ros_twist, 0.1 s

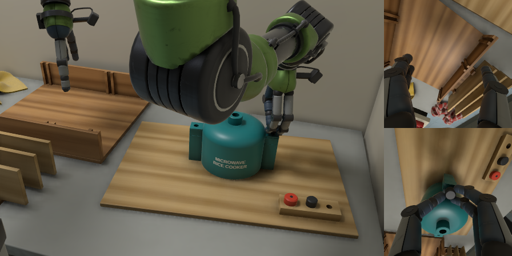R 451 -466 919, -6 2 -100, -100 -7 6, 12, tips 0 -13 142, 12 19 147, -12 12 145. L 600 -12 987, 8 -2 -100, -99 -11 -7, 126, tips 0 75 145, 12 -74 147, -12 -74 147. Base. Camera -244 -228 1340, 85 -8 -52, -7 -100 3

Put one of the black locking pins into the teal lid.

right_twist: {linear: {x: -0.004, y: -0.003, z: 0.048}, angular: {x: -0.02, y: -0.02, z: 0.00}}
right_gripper: {position: 0.011}
right_thumb: {thumb_x: 0.000, thumb_y: 0.000, thumb_z: 0.000}
right_index: {index_x: 0.000, index_y: 0.000, index_z: 0.000}
right_middle: {middle_x: 0.000, middle_y: 0.000, middle_z: 0.000}
left_twist: {linear: {x: 0.000, y: 0.000, z: 0.000}, angular: {x: 0.00, y: 0.00, z: 0.00}}
left_gripper: {position: 0.126}
left_thumb: {thumb_x: 0.000, thumb_y: 0.000, thumb_z: 0.000}
left_index: {index_x: 0.000, index_y: 0.000, index_z: 0.000}
left_middle: {middle_x: 0.000, middle_y: 0.000, middle_z: 0.000}
cmd_vel: {linear: {x: 0.000, y: 0.000}, angular: {z: 0.00}}
